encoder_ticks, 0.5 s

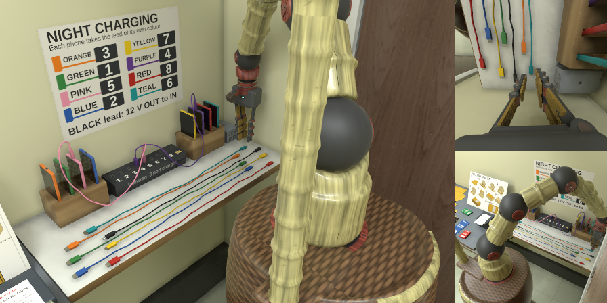R joints 36 36 27 78 0 38 50, 552 -377 54, 0 0 -100, 100 7 0, 21. Torso joints 260. Base. Camera -239 533 695, 60 -62 -51, -72 -70 0
2457,2459,2361,2938,2051,2479,2615,21,260,0,0,2048

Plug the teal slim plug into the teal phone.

2438,2464,2383,2952,2048,2431,2666,21,260,0,0,2048
